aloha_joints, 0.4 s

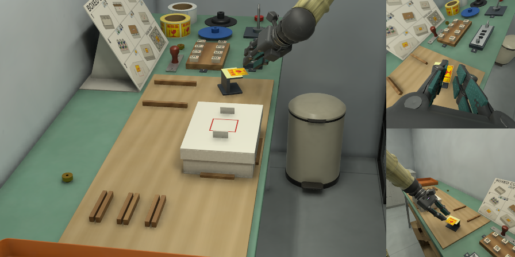R joints 151 35 29 135 63 68 158, 668 -272 917, 67 -39 -63, -73 -54 -43, 23. Torso joints 443. Base. Camera 75 1362 1614, 39 -79 -47, -91 -42 -3
[2.634, 0.604, 0.499, 2.354, 1.098, 1.185, 2.753, 0.21, 0.443, 0.000, 0.000, 0.000]

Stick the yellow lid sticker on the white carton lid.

[2.573, 0.611, 0.474, 2.309, 1.034, 1.163, 2.759, 0.21, 0.443, 0.000, 0.000, 0.000]
